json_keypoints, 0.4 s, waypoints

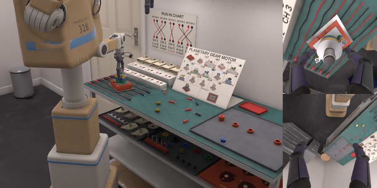R 385 -140 639, 0 0 -100, 0 100 0, 126, tips 0 -74 146, 0 74 147. L 107 602 102, 0 0 -100, -5 -100 0, 82, tips 0 50 146, 0 -49 146. Base. Camera 520 -1330 809, -13 91 -40, 99 14 -1
{"right": {"points": [385.0, -139.7, 758.7, 384.7, -213.0, 638.9, 384.7, -66.9, 638.5], "thumb": [0.0, -74.4, 146.1], "index": [0.0, 73.6, 146.7]}, "left": {"points": [106.4, 602.1, 222.3, 104.2, 551.4, 102.2, 109.2, 653.2, 102.4], "thumb": [0.0, 49.7, 145.8], "index": [0.0, -48.8, 146.2]}, "base": [0.0, 0.0, 0.000]}

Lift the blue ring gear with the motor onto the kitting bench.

{"right": {"points": [384.8, -139.8, 758.8, 384.7, -213.3, 639.0, 384.7, -67.2, 638.5]}, "left": {"points": [106.5, 601.3, 201.0, 104.5, 550.7, 80.7, 109.5, 653.1, 81.2], "thumb": [0.0, 50.1, 145.6], "index": [0.0, -49.6, 146.0]}}
